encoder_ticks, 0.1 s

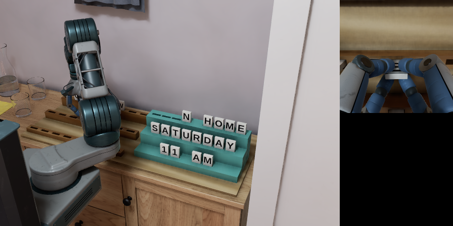R joints 31 -77 32 97 0 51 0, 492 211 82, 0 0 -100, 70 71 0, 17, tips 0 -17 159, 18 0 159, 0 19 159, -19 0 159. Torso joints 582. Base. Camera -654 -722 917, 78 36 -51, 42 -91 -1
2399,1176,2410,3157,2050,2623,2050,17,0,-17,159,18,0,159,0,19,159,-19,0,159,582,0,0,2048

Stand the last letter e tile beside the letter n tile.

2399,1176,2409,3158,2050,2622,2049,0,0,-9,154,6,0,152,0,5,152,-7,0,152,582,0,0,2048
